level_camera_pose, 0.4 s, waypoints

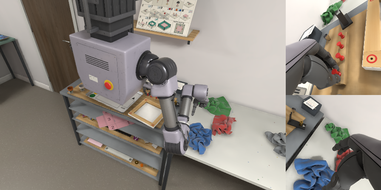R 356 766 849, -5 100 -7, 54 8 84, 96, tips 15 -12 123, 26 106 124, 5 106 125, -11 40 66, -27 38 59. L 67 981 1281, 7 99 9, -100 8 -5, 5, tips 14 -35 125, 21 -57 126, 5 -52 124, -11 -40 66, -27 -38 59. Base. Camera 1019, 1 61 79, 100 -2 0
R589691462495600493554508584096t500500500i500500500m500500500r500500500l500500500 L517745570507599509400508495005t500500500i500500500m500500500r500500500l500500500 B500500500

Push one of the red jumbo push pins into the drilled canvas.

Rr500499499 L517746570508599509400508495000t502488496i499507498m500505499r500500495l500500496
